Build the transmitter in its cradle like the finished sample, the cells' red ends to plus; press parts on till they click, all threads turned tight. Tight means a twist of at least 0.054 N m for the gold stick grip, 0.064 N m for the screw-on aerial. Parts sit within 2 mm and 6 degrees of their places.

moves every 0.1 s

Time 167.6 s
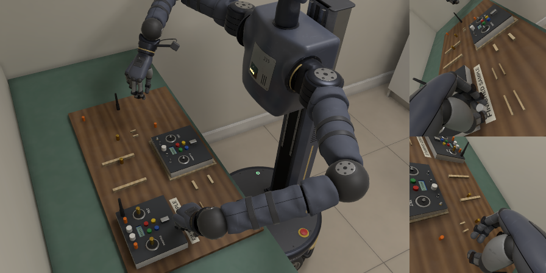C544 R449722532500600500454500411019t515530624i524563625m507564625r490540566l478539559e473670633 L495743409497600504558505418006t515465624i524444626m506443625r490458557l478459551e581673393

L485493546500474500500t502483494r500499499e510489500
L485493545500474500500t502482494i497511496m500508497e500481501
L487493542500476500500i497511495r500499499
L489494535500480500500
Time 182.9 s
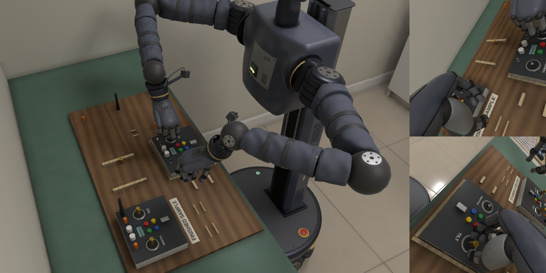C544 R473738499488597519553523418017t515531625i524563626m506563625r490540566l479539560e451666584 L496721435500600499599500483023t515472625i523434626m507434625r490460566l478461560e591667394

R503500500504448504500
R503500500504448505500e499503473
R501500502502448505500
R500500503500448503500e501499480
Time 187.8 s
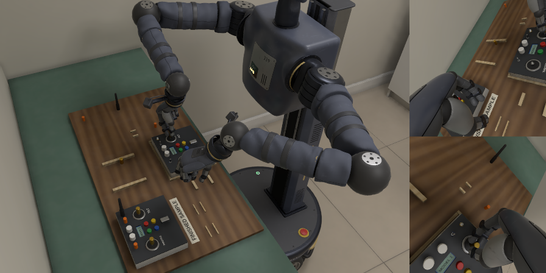C544 R473738499518595476443530576005t515536625i524554625m506559626r490543556l478542551e452663563 L496721435500600499599500483023t515472625i523434626m507434625r490460566l478461560e591668394

Rt500498500i500503500m500503500
Rt500497500i500504500m500504500
Rt500496500i500505500m500505500
Ri500506500m500502500r500499502l500499501
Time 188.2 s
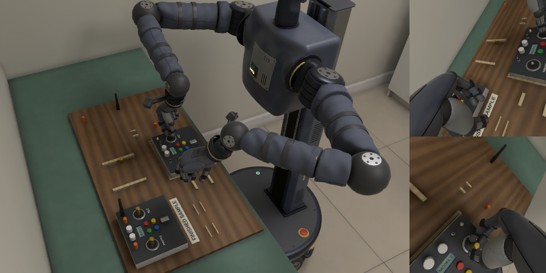C544 R473738499518595475443531576012t515533625i524558625m506562625r490543556l478542551e452663563 L496721435500600500599500483023t515472625i523434626m507434625r490460566l478461560e591668394

Rr500498504l500498504
Rr500497505l500499503
Rr500499506l501499505
Ri500501500
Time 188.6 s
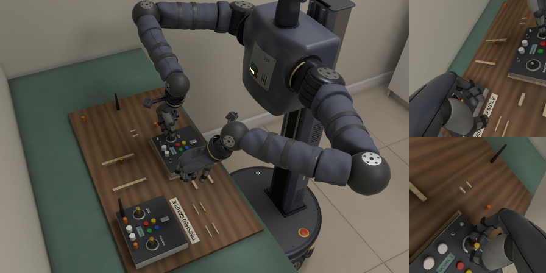C544 R473738499518595475443531576017t515531625i524562625m506563625r490540560l478540554e452663563 L496721435500600499599500483023t515472625i523434626m507434625r490460566l478461560e591668394

Rr500500504l500500503
R499500500499493500500l500500502
R499500499499473500500r500500502l500500502
R499499499500454500500
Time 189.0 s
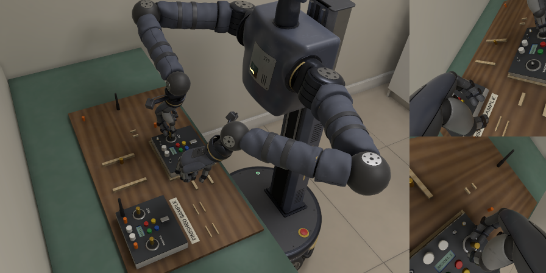C544 R473738499522595478430531565017t515531625i524563625m506563625r490540565l478540558e452663564 L496721435500600500599500483023t515472625i523434626m507434625r490460566l478461560e591668394

R499499498500446500500r500500501e499492515
R499500498500445500500
R500500498500445500500l501499501
R500500498500445500500e500496519
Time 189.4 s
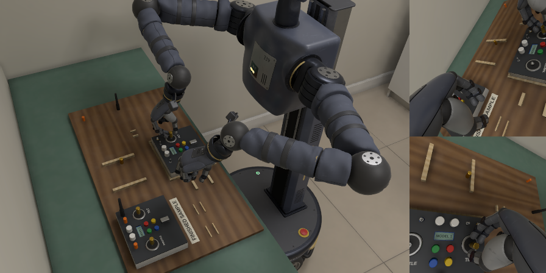C544 R473738499532595502405532493017t515531625i524563625m506563625r490540566l478539559e452661572 L496721435500600500599500483023t515472625i523434626m507434625r490460566l478461560e591667394

R501500498500445501500
R502499498500446501500
R502500499500446500500e500500517
R501500499500445500500 L500500500
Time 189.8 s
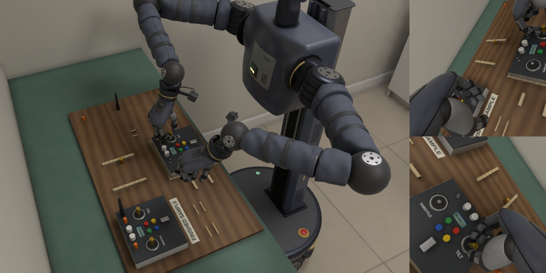C544 R473738499520595525441531426017t515531625i524563625m506563625r490540566l479539560e452660579 L496721435500600500599500483023t515472625i523434626m507434625r490460566l478461560e591667394

R502500499500446500500
R503500500500447500500
R502500501500448500500e499506502
R502500501499448500500
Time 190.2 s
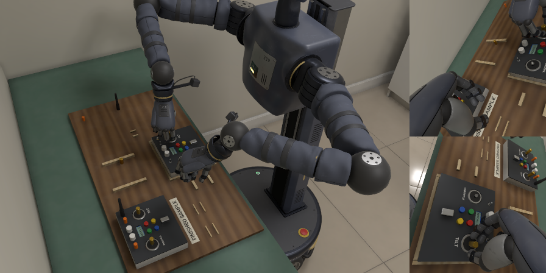C544 R473738499496595532512532406017t515531625i524563625m506563625r490540566l479539560e451662581 L496721435500600499599500483023t515472625i523434626m507434625r490460566l478461560e591667394

R502500500499446500500
R502500501500445500500e499509487
R502500502500445500500
R502500502500445500500
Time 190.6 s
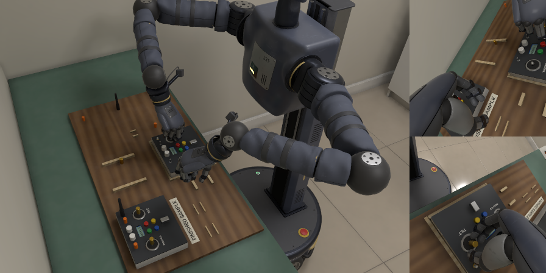C544 R473738499475595518577531444017t515531625i524563625m506563625r490540566l479539560e451667577 L496721435500600499599500483023t515472625i523434626m507434625r490460566l478461560e591668394

R501500503500445500500e500506481
R500500503500445500500
R500500503500445501500
R500500502500445500500e502500481
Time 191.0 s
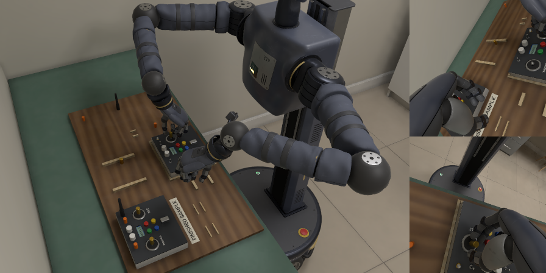C544 R473738499469595494593531519017t515531625i524563625m506563625r490540566l479539560e451670569 L496721435500600499599500483023t515472625i523434626m507434625r490460566l478461560e591667394

R499500502500445500500
R498500502500445500500t500505500i500496500m500496500
R498500502500445500500t500506500i500495500m500495500e502496487
R498500501500449500500t500506500i500495500m500495500
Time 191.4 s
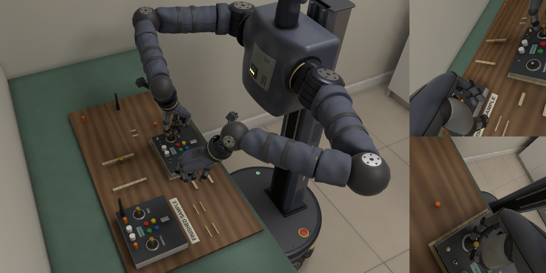C544 R473738499484595473549531582011t515534625i524560625m506560626r490540566l479539560e452669563 L496721435500600499599500483023t515472625i523434626m507434625r490460566l478461560e591668394

R499500501500468500500t500506500i500495500m500495500
Rt500501500i500495500m500499500
Ri500494500
R500500500500504501500t500506498i499499499m500498499
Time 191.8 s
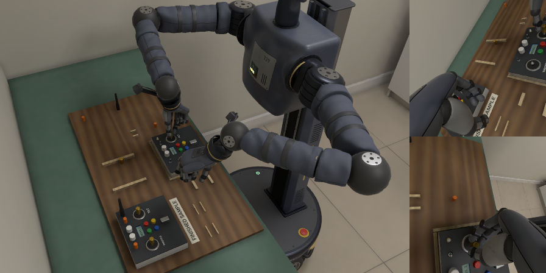C544 R473738500493595470524531592006t515535625i524555626m506558626r490540566l479539560e452668562 L496721435500600500599500483023t515472625i523434626m507434625r490460566l478461560e591667394

R501500499500523501500t501512497i499498499m500495498r500500498l500500499
R502500498500544500500t501513496i499498498r500500497l500500497e499502505
R502500498500553499500m500494498l501500497
R501500498500554500500t501510497i499496498m500493497r500500497e498502513
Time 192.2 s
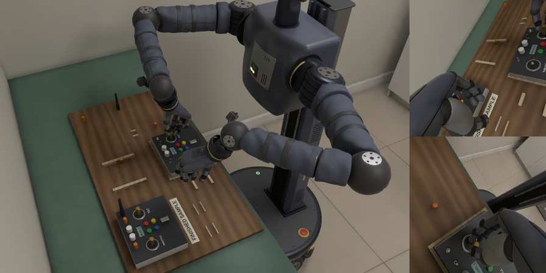C544 R474738499478595479568531567004t515538625i524556625m506559626r490540564l479539557e452669564 L496721435500600499599500483023t515472625i523434626m507434625r490460566l478461560e591667394

R501501498500555500500r500500497l501501497
R500500498500555500500t501511497m500492497e498500519
R500500498499555500500t501512496i499495498r500500497
R499500498500555501500t501514495m499491496r500500497l500500498e499495520
